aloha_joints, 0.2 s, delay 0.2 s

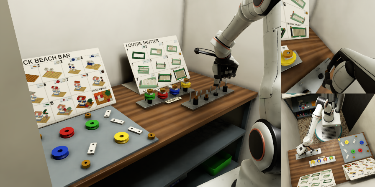R joints 30 20 102 -49 32 53, 612 -372 894, 3 -4 -100, 52 -85 5, 1, tips 25 50 154, 26 81 156, 9 64 89, -14 61 79, -31 59 72. Torso joints 427. Base. Camera -155 471 1330, 81 -41 -41, -45 -89 -1
[0.516, 0.351, 1.785, -0.864, 0.562, 0.920, 0.01, 0.025, 0.050, 0.154, 0.026, 0.081, 0.156, 0.009, 0.064, 0.089, -0.014, 0.061, 0.079, -0.031, 0.059, 0.072, 0.427, 0.000, 0.000, 0.000]

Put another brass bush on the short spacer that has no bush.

[0.519, 0.358, 1.799, -0.884, 0.542, 0.953, 0.00, 0.026, 0.055, 0.153, 0.027, 0.076, 0.154, 0.009, 0.064, 0.089, -0.014, 0.061, 0.079, -0.030, 0.059, 0.072, 0.427, 0.000, 0.000, 0.000]
